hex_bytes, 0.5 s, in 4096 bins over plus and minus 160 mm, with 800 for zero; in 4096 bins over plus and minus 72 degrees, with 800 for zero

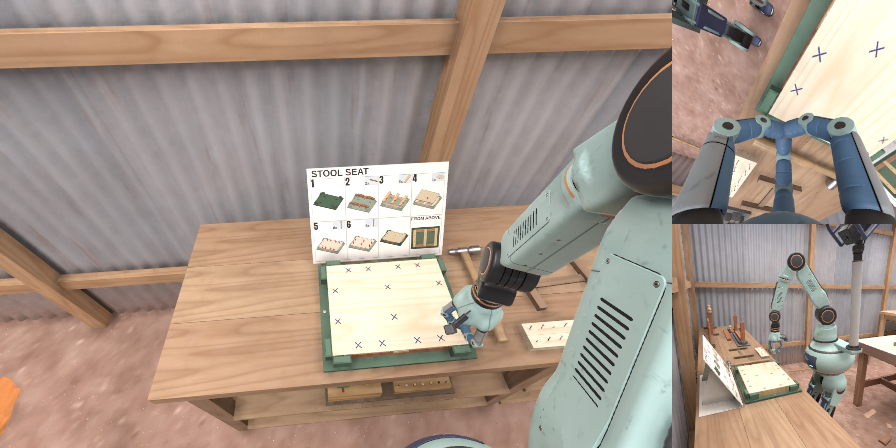R 292 664 274, 1 100 -1, -8 1 100, 0, tips 0 -5 131, 6 3 132, -6 3 132. Base. Head -5 48. Camera 1563, 0 74 67, 100 0 0

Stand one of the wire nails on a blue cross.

92380EAA0800800800E2A800800800800800800800800800800800800800800
